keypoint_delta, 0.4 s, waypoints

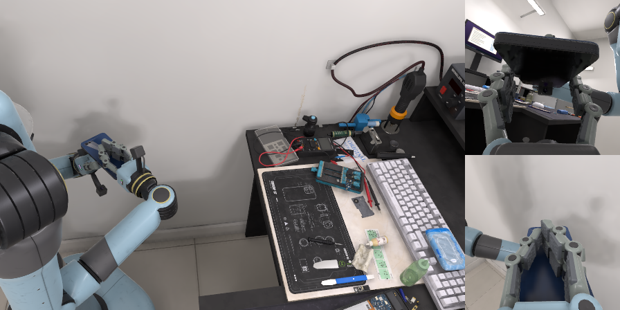R -301 750 628, -74 -6 67, 65 16 74, 0. L -290 788 622, 66 -64 -38, -64 -23 -73, 71. Camera 1656, 4 77 63, 100 -5 0

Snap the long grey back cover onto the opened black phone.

R502496499499504499499504499 L502496499510504512491498490
